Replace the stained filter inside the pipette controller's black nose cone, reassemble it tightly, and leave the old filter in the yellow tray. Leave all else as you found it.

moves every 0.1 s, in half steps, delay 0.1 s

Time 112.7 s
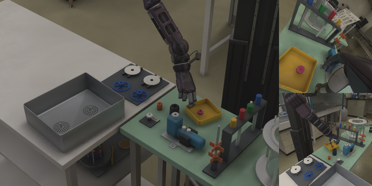C537 R543762589500600500526500404037t512515604i520564605m506564605r491534555l482532550e510667642

R386496482
R390504483499498502500
R396512483
R414518488
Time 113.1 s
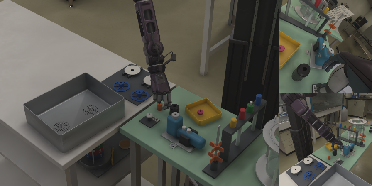C537 R521762586500600500527500404037t512515604i520564605m505564605r491534555l482532550e508664645

R446522492
R474520496
R492512498
hold
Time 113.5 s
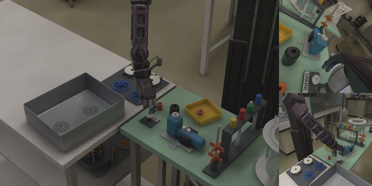C537 R510766584500600500527500404037t512515604i520564605m505564605r491534555l482532550e510669645

hold
R502510499
R502524499
R504532499
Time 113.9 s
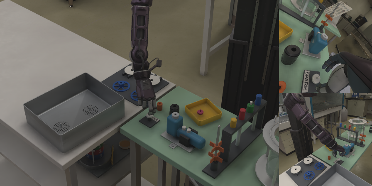C537 R510768584500600500527500404037t512515604i520564605m505564605r491534555l482532550e511670645

R504532501
R502526501
R502518499500502500500
R502510501
